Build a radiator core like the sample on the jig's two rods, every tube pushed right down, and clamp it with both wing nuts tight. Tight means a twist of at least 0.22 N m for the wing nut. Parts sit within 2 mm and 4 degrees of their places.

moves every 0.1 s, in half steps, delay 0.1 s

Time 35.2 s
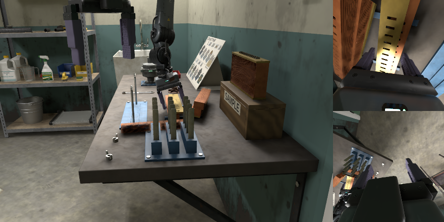C519 R473517375500600500428500431094e386476398 L507586518525597502403525494074e503444533

L490436505499500521490
L489448507498500522500
L487466506499500523500
L488480504500500519500
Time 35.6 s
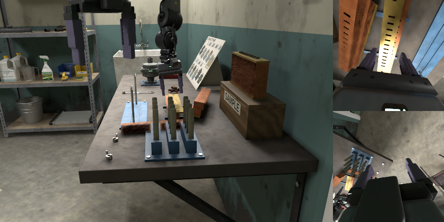C519 R473517375500600500428500431094e386476398 L505572520508600501401508493064e508430539

L493488503499500513500
hold
L500498500499500502497
L498500499500500500497
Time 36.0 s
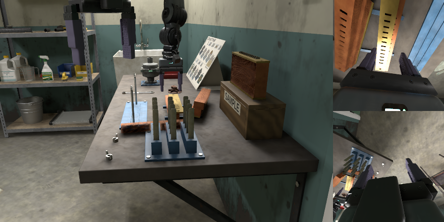C519 R473517375500600500428500431094e386476398 L504570520500600500400500493064e509427540

hold
hold
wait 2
L504508500
L509516501500500500494
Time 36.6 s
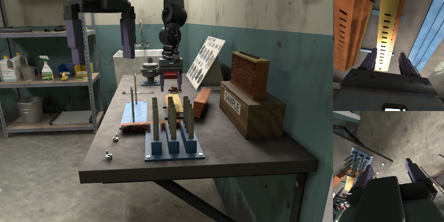C519 R473517375500600500428500431094e386476398 L503570520500600500400500493061e509427540

L517528499
L523540501500500500493
L517544499
L507538500
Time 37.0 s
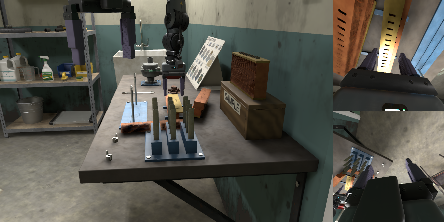C519 R473517375500600500428500431094e386476398 L507576520500600500400500493061e508432537

L503528499
L502518501
L502510501
hold
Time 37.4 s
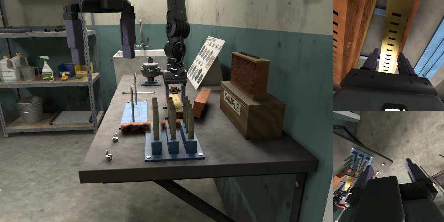C519 R473517375500600500428500431094e386476398 L508583520500600500400500493054e507438534

hold
L502498501500500500460
L500500500500500500460
L500500500500500500460
hold
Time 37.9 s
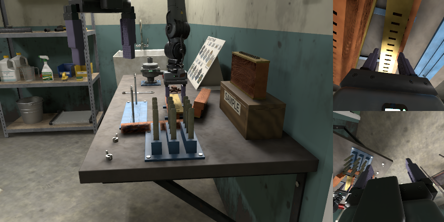C519 R473517375500600500428500431094e386476398 L508583520500600500400500493054e507439533

hold
L500500500500500500460
L500500500500500500490
L500500500500500500490
L500500500500500500490
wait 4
L500488500
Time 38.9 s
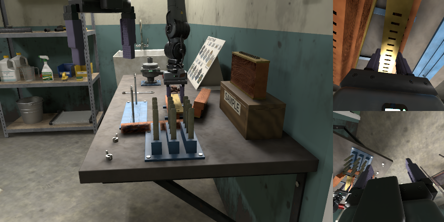C519 R473517375500600500428500431094e386476398 L508583520500600500400500493043e507439533

L497474501
L487456499
L472440496
L452432493
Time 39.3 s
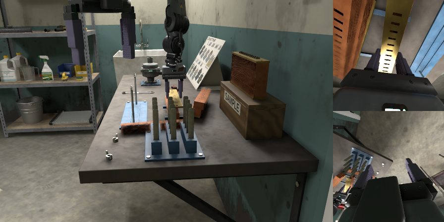C519 R473517375500600500428500431094e386476398 L507577520500600500400500493043e508434536

L435430490
L423432487
L420436487
L415446489
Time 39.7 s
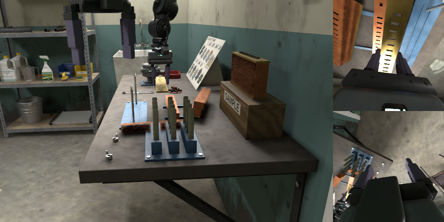C519 R473517375500600500428500431094e386476398 L493562518500600500400500493043e508422544

L411458487
L414474486
L425486488
L446494492
